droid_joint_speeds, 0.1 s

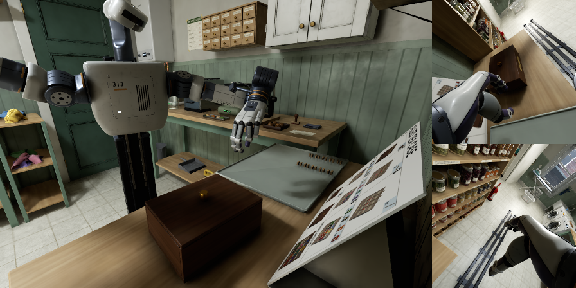R joints 146 64 -117 115 -96 114 -79, 444 -392 355, 0 0 -100, 42 -91 0, 96, tips 15 -12 123, 21 106 124, 4 106 125, -13 107 122, -28 104 102. L joints 56 61 -42 108 96 -77 -25, 504 242 169, 0 -1 -100, -43 90 -1, 43, tips 15 -18 125, 24 -76 125, 7 -76 125, -10 -40 66, -21 -39 59. Torso joints 659. Base. Camera 970 -127 376, -82 48 -32, 51 86 -1

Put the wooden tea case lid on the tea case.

done
